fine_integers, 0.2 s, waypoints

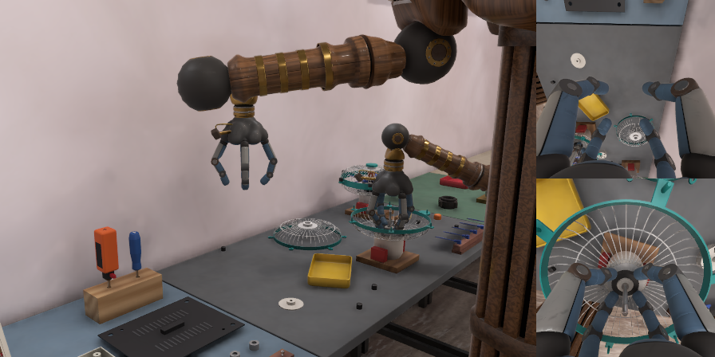R 469 -37 122, 0 0 -100, -16 -99 0, 47, tips 0 -35 179, 34 -1 179, 0 32 179, -33 0 179. L 578 418 299, 0 0 -100, 41 91 0, 87, tips 0 54 179, 53 0 179, 0 -53 179, -53 0 179. Base. Camera -731 1031 653, 86 -45 -24, -47 -89 0
46876,-3670,12205,31289,-2569,-1,4710,0,-3457,17913,3386,-68,17877,15,3214,17910,-3284,12,17874,57844,41795,29877,-6595,-30682,37,8744,0,5373,17926,5348,11,17888,29,-5332,17887,-5346,-16,17873,0,0,0

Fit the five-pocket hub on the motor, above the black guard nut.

46882,-3627,12458,31326,1947,-11,5040,0,-3657,17813,3586,-68,17777,16,3365,17816,-3457,6,17788,57838,41791,29894,-6595,-30680,20,8764,0,5383,17924,5350,11,17881,29,-5345,17880,-5351,-15,17866,-3,-4,-2
